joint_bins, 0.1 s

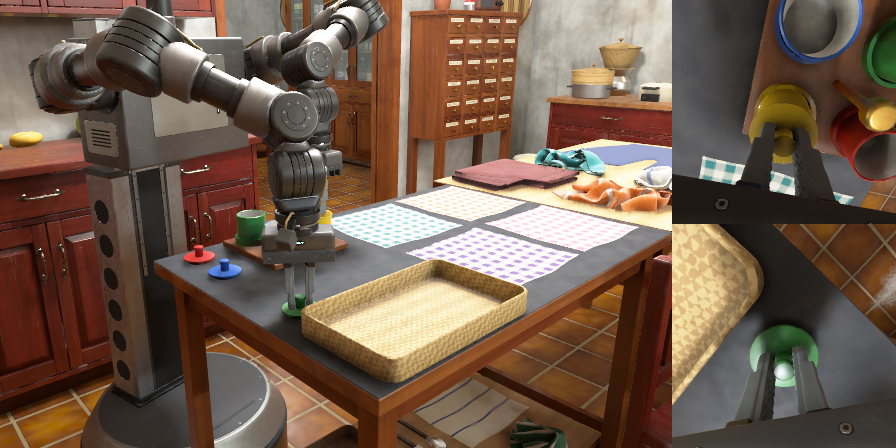R joints 102 15 -131 71 -57 23 -163, 631 -224 23, 0 0 -100, -75 -67 0, 17. L joints 112 2 -115 104 -62 15 91, 466 28 93, 0 0 -100, -98 17 0, 17. Torso joints 642. Base. Camera 1182 -866 418, -57 76 -30, 80 59 -1

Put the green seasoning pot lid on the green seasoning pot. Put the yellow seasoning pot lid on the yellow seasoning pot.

128 128 128 127 128 128 128 0 127 128 127 127 128 127 127 0 128 128 128 128
